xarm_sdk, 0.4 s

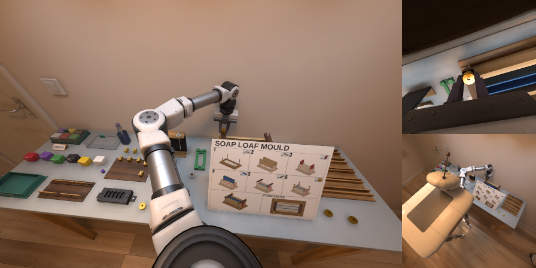R 821 -57 991, 0 0 -100, -8 -100 0, 24. Base. Camera 252 8 1487, 73 7 -68, 10 -100 0
arm.set_servo_cartesian([820.7, -56.5, 991.3, 180.0, -0.1, -4.8])
arm.set_gripper_position(186)
base.move(0.0, 0.0, 0.0)

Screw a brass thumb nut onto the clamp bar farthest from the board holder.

arm.set_servo_cartesian([821.9, -57.0, 991.3, 180.4, 0.3, -33.3])
arm.set_gripper_position(279)
base.move(0.0, -0.1, 0.0)
